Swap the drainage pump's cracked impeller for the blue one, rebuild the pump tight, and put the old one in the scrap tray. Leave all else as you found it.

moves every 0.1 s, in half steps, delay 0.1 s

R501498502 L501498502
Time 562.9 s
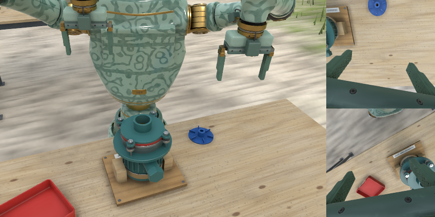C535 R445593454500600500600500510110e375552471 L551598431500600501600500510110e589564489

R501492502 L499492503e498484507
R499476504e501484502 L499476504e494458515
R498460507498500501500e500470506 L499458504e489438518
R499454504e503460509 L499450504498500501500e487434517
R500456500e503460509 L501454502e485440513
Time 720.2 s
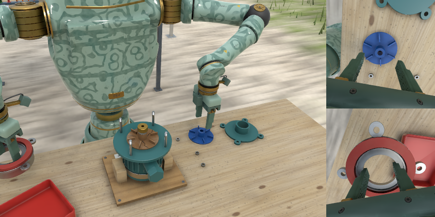C535 R392647398501600500590499456048e331579433 L537661462500600500538500407064e581581513

R425572489 L500500500
R449574494498502501500
R474568498
R494552500
R501536502
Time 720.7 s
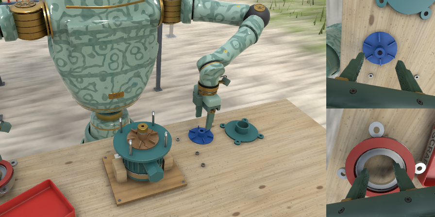C535 R377666395500600500589500454048e327583440 L537661462500600500538500407064e581581513

R501520502
R501508502
hold
hold
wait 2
R501504502500500500490
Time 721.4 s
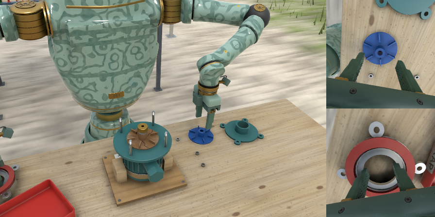C535 R377671395500600500589500453049e328584438 L537661462500600500538500407064e581581513

hold
hold
hold
R500486500
R500462500
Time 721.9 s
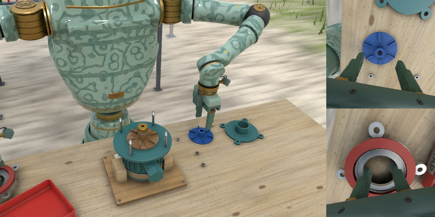C535 R377671395500600500589500453039e328584438 L537661462500600500538500407064e581581513

R514444504500516500500
R542436507500546500500
R569436511500574500500
R587438513500592500500
R596440516500604500500e542482444
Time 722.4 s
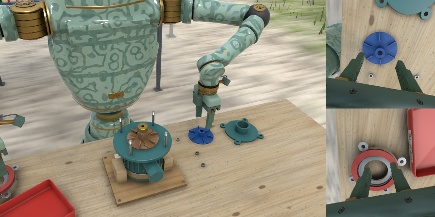C535 R386657397500600499570499428039e329582437 L537661462500600500538500407064e581581513

R599444518500608500500e551482439
R596444516500606500500e557484439
R597444518502606499500e561488442
R598444516502608499500e571490440
R599444518500608500500
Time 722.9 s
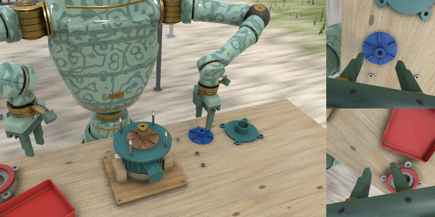C535 R415640402500600500468500405039e343578421 L537661462500600500538500407064e581581513

R597448518498606501500
R601450517497608499500
R601460517499606498500
R605468518499606498500
R607476517500606500500
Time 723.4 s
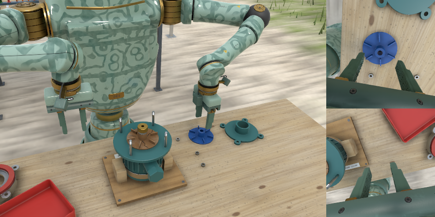C535 R443627407500600500403500477039e368576407 L537661462500600500538500407064e581582513

R609482518500608500500
R609488518499606498500
R609492518497604499500
R605496518497600499500
R596502516497592499500
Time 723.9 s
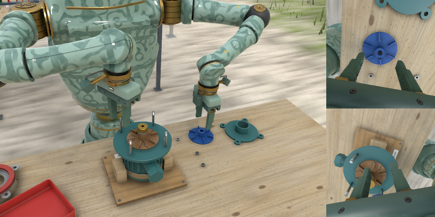C535 R473623413499600500429499570039e399580403 L537661462500600500538500407064e581582513

R570516513499570498500
R535534505499538498500
R508540499
R499532498
R497520499
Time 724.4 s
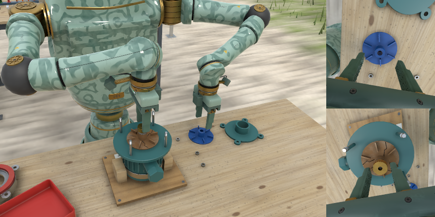C535 R486630415500600500464500593039e415586406 L537661462500600500538500407064e581582513

R498508501
hold
hold
R500498500500500500461
hold
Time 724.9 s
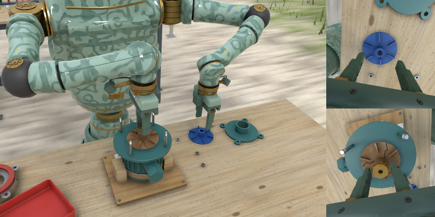C535 R486632415500600500464500593036e414588406 L537661462500600500538500407064e581582513

hold
hold
R500500500500480500500
R500500500500438500500
R500500500500404500500
R500500500500394500500
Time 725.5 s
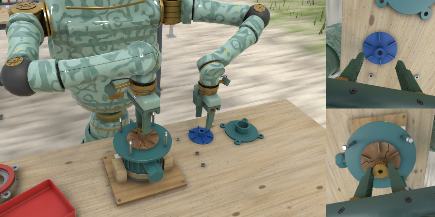C535 R485632415500600500445500583029e414586406 L537661462500600500538500407064e581582513

R500500500500392500500
R500500500500392500500e498480501
R500500500500392500500
R500500500500392500500
R500500500500392500500
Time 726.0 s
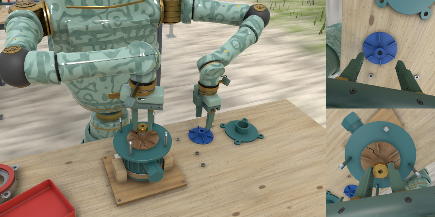C535 R485632415500600500400500496029e414580406 L537661462500600500538500407064e581581513

R500500500500392500500
R500500500500392500500
R500500500500392500500
R500500500500394500500
R500500500500392500500
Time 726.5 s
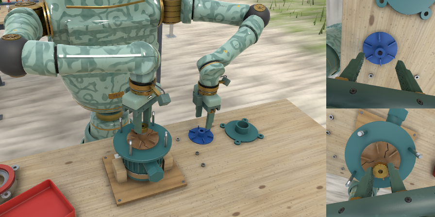C535 R485631415500600500451500413029e413573406 L537661462500600500538500407064e581581513

R500500500500394500500e503492501
R500500500500392500500
R500500500500392500500
R500500500501394502500
R500500500501392502500
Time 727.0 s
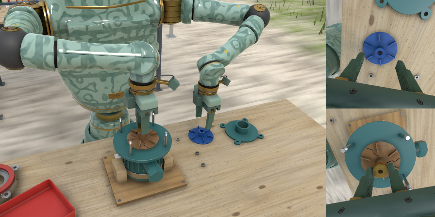C535 R485631415500600500549499413029e414569407 L537661462500600500538500407064e581581513

R500500500500394500500
R500500500502392499500
R500500500501392502500
R500500500501392502500
R501500502500392500500
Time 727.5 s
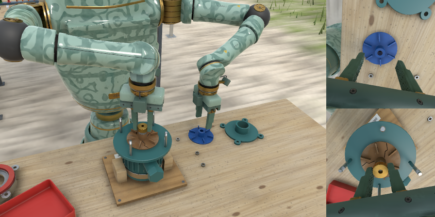C535 R485631415500600500600500496029e414564408 L537661462500600500538500407064e581581513

R498500501500394500500
R498500501500394500500
R498500501500414500500
R498500501500456500500
hold
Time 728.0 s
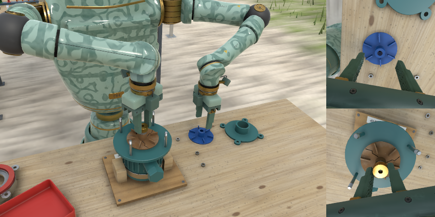C535 R486631415500600500560500580029e415561409 L537661462500600500538500407064e581581513

hold
R498500501500500500513
hold
R498498501500506500500
R501498502500544500500
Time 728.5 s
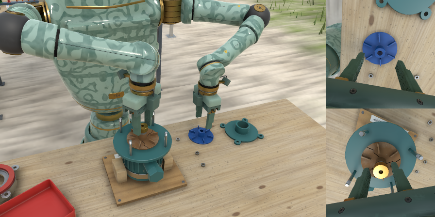C535 R485631415500600500555500583042e415561409 L537661462500600500538500407064e581581513

R501498502500586500500e499514496
R500500500500606500500
R498500501500610500500
R500500500500612500500
R500500500500612500500
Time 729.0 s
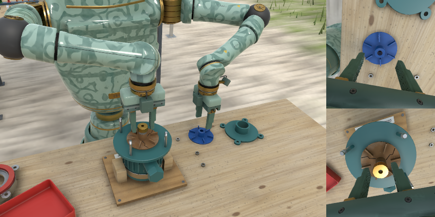C535 R485631415500600500597500523042e414564408 L537661462500600500538500407064e581581513

R500498500498612501500
R499498503498610501500
R499500503500610500500
R500500500499610498500
R500498500498610501500e494520496
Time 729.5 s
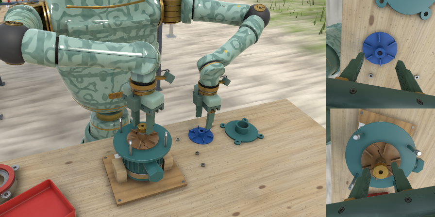C535 R486631415500600500568500426042e414567407 L537661462500600500538500407064e581581513

R499498503500610500500
R500500500500612500500
R500500500500610500500
R499500503498610501500
R499500503498612501500
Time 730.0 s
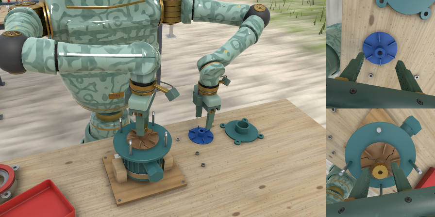C535 R486631415500600500479500402042e414572406 L537661462500600500538500407064e581581513

R501498502500610500500
R500498500500610500500
R500500500498612501500e497530499
R498500501498610501500
R499500503500612500500
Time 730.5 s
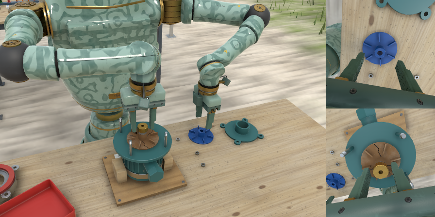C535 R485631415500600500402500480042e414578406 L537661462500600500538500407064e581581513

R501500502500610500500
R500500500498610501500
R500498500498610501500
R501498502499608498500
R500500500499604498500
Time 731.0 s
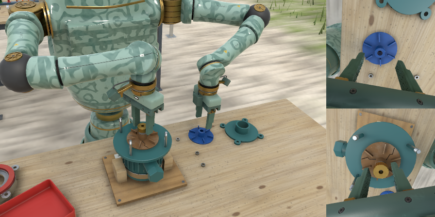C535 R485631415500600500435500576042e414585406 L537661462500600500538500407064e581581513

R498500501500568500500
R499500503501526502500
hold
hold
R500498500499498498460
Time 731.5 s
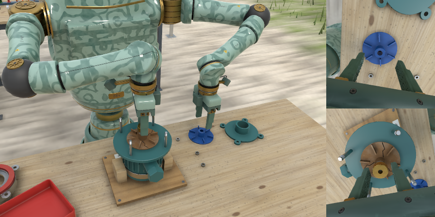C535 R485631415500600500481500598042e415588407 L537661462500600500538500407064e581581513

R500498500499492498460
R498500501500454500460
R498500501500410500490
R498500501500392500490e499478498
R498500501498388501490
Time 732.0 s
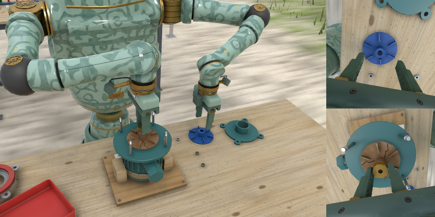C535 R486631415501600500449500586029e414586406 L537661462500600500538500407064e581581513

R500500500498388501500
R499500498500388500500
R499500498500388500500
R499500498498390501500
R499500498498388501500
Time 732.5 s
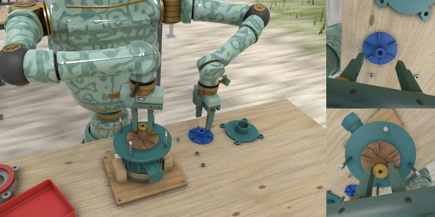C535 R485631415500600501400500497029e413579406 L537661462500600500538500407064e581581513

R499500498498388501500
R499500498500388500500e503482501
R500500500500390500500
R502500499500390500500
R502500499500388500500
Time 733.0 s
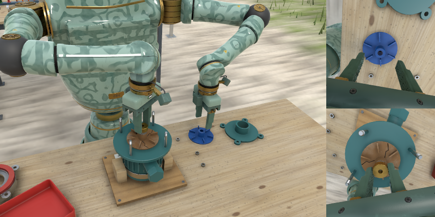C535 R485631415500600500453500412029e413573406 L537661462500600500538500407064e581581513

R502500499500390500500
R502500499500390500500
R500500500500388500500
R500500500500388500500
R501500502500388500500
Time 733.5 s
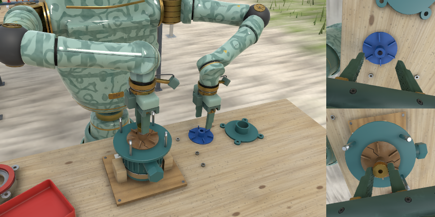C535 R485631415500600500545500411029e414567407 L537661462500600500538500407064e581581513

R501500502500390500500e501492502
R501500502500388500500
R501500502500390500500
R501500502500390500500
R501500502501388502500
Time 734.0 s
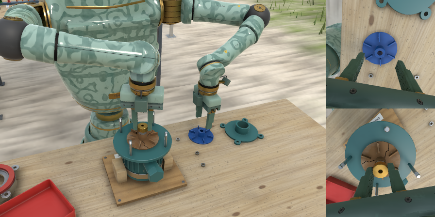C535 R485631415500600499600500505029e414563408 L537661462500600500538500407064e581581513

R499500503501390502500
R499500503501396502500
R498500501501436502500
hold
R498500501500496500500
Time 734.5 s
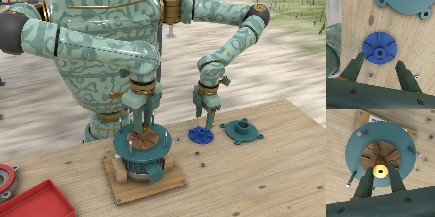C535 R486631415500600500557500582029e415561409 L537661462500600500538500407064e581581513

hold
hold
R498500501500502500513
hold
R498500501500500500500
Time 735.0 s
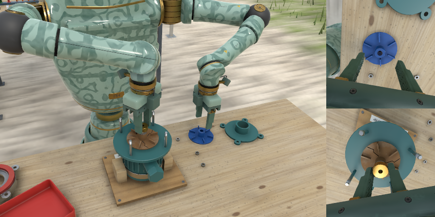C535 R486631415500600500556500583042e415561409 L537661462500600500538500407064e581581513

hold
R501498502500508500500
R501498502500546500500
R500498500500588500500
R500500500500608500500
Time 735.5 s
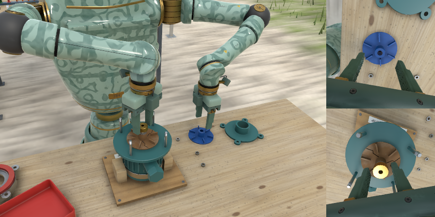C535 R485631415500600500561500579042e415561409 L537661462500600500538500407064e581581513

R500500500500612500500e501518496
R500500500498612501500
R500498500498612501500
R499500503499612498500
R498500501499610498500
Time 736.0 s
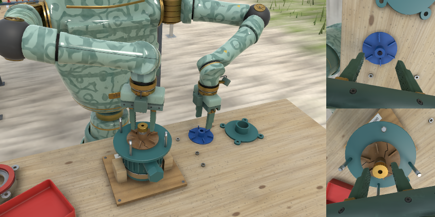C535 R486631415500600500598500479042e415564408 L537661462500600500538500407064e581581513

R498500501500610500500
R500498500500610500500
R500498500498612501500
R501500502500610500500e499522496
R499500503500610500500
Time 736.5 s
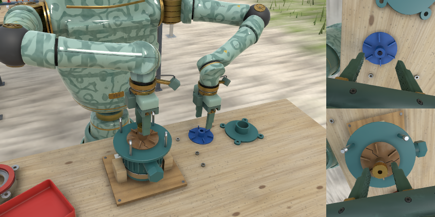C535 R486631415500600500529500404042e414568407 L537661462500600500538500407064e581581513

R498498501498610501500
R500498500498612501500
R501500502499612498500
R499500503499612498500
R498498501500610500500e499526498
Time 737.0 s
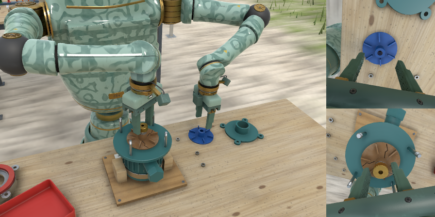C535 R486631415500600500431500428042e414573406 L537661462500600500538500407064e581581513

R500500500500610500500
R500500500498610501500
R501500502498610501500
R499500503500612500500
R498498501500610500500
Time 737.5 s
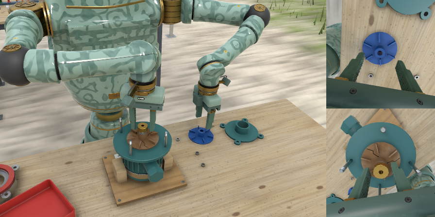C535 R486631415500600499403500525042e414580406 L537661462500600500538500407064e581581513

R498500501500610500500
R501500502500610500500
R501498502500602500500e503530503
R500498500500564500500
R500500500500522500500
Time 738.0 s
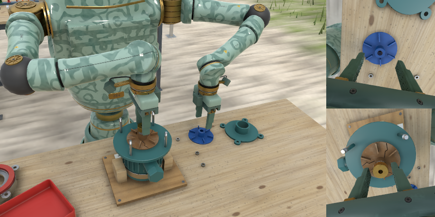C535 R485631415500600500471500596042e414587406 L537661462500600500538500407064e581581513

hold
hold
R498498501500498500460
R498498501500500500460
R498500501500500500467
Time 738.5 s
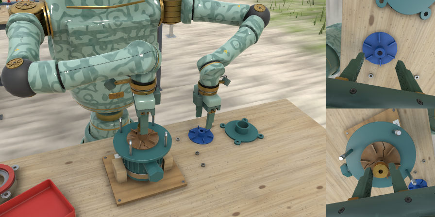C535 R485631415500600500481500598033e414588407 L537661462500600500538500407064e581581513

hold
R500500500498492501500
R500500500498454501500
R500500500500412500500
R500500500500392500500
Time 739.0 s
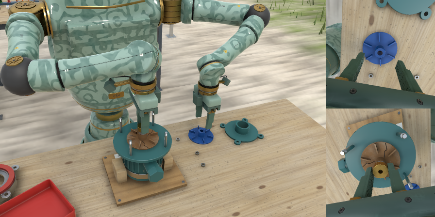C535 R485631415500600500458500591029e414587406 L537661462500600500538500407064e581581513

R498500501500388500500
R500500500500390500500
R500500500500390500500
R500500500500388500500
R500500500500388500500e500482500
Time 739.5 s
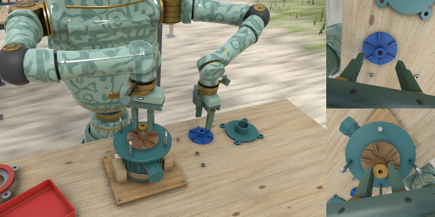C535 R485631415500600500400500508029e414579406 L537661462500600500538500407064e581581513

R500500500500388500500
R500500500500388500500
R500500500500388500500
R500500500500388500500
R500500500500390500500
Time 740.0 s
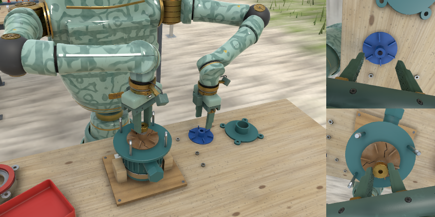C535 R485631415500600500445500417029e413573406 L537661462500600500538500407064e581582513

R500500500500390500500
R500500500500390500500
R500500500500390500500
R500500500500390500500
R500500500500388500500
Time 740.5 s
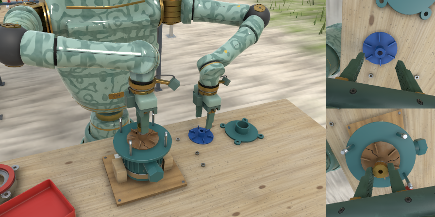C535 R485631415501600500535500406029e414567407 L537661462500600500538500407064e581582513

R500500500500390500500e501492502
R500500500500388500500
R500500500500390500500
R500500500500388500500
R500500500500390500500
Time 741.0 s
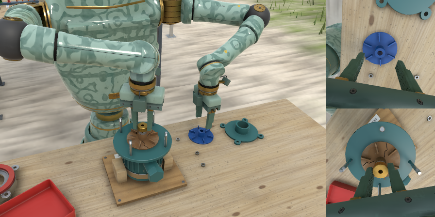C535 R485631415501600500600499496029e414564408 L537661462500600500538500407064e581581513

R500500500500390500500
R500500500498390501500
R500500500500398500500
R500500500500436500500
R500500500498478501500
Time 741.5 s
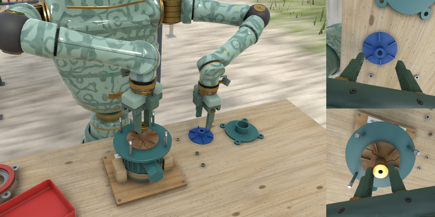C535 R486631415500600500564500577029e415561409 L537661462500600500538500407064e581581513

hold
hold
R500500500500500500513
hold
hold
hold
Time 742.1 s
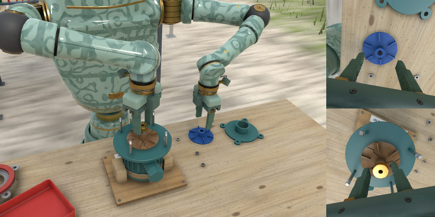C535 R486631415500600500556500583042e415560409 L537661462500600500538500407064e581581513

R498498501498526501500
R498498501498572501500
R499500503500602500500
R499500503500612500500e498520494
R498500501500612500500
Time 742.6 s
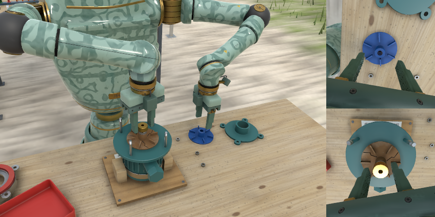C535 R486631415500600500587500550042e415561409 L537661462500600500538500407064e581581513

R500500500499610498500
R500500500499614498500
R500498500500614500500
R498498501500612500500
R501500502500614500500
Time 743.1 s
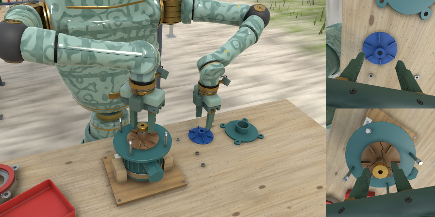C535 R485631415500600500585500448042e414565408 L537661462500600500538500407064e581581513

R499500503500612500500
R500498500498612501500
R500500500498612501500
R501500502500614500500
R498498501499612498500
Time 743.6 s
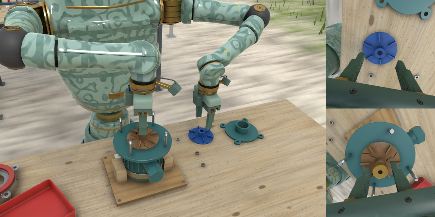C535 R486631415500600500495500400042e414569407 L537661462500600500538500407064e581581513

R498500501498612501500e497526497
R499500503500612500500
R501500502500612500500
R500500500498612501500
R500498500498612501500
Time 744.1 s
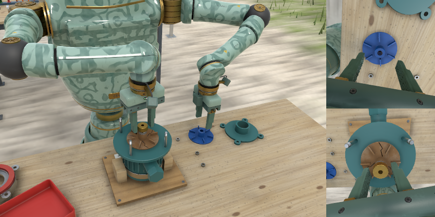C535 R485631415500600500415500448042e413576406 L537661462500600500538500407064e581581513

R499498503500614500500
R499500503499612498500
R498500501500586500500
R500498500500542500500
hold
